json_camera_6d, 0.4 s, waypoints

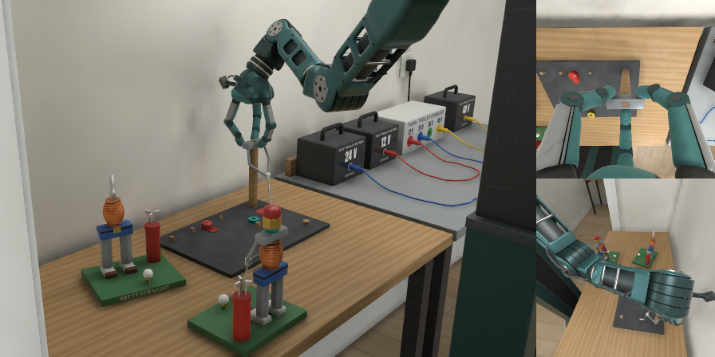R -37 -92 1508, -3 94 34, 94 -9 32, 37, tips 0 -27 152, 23 14 152, -23 14 153. Camera 606, 2 -94 -34
{"arm": {"position": [-0.037, -0.092, 1.508], "rotation": [-0.336, -0.330, 0.882, 0.941, -0.092, 0.324], "gripper": 0.037, "thumb": [0.000, -0.027, 0.152], "index": [0.023, 0.014, 0.152], "middle": [-0.023, 0.014, 0.153]}}

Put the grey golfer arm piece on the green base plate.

{"arm": {"position": [-0.037, -0.090, 1.509], "rotation": [-0.346, -0.321, 0.881, 0.938, -0.096, 0.334], "gripper": 0.032, "thumb": [0.000, -0.025, 0.153], "index": [0.019, 0.011, 0.152], "middle": [-0.023, 0.013, 0.152]}}
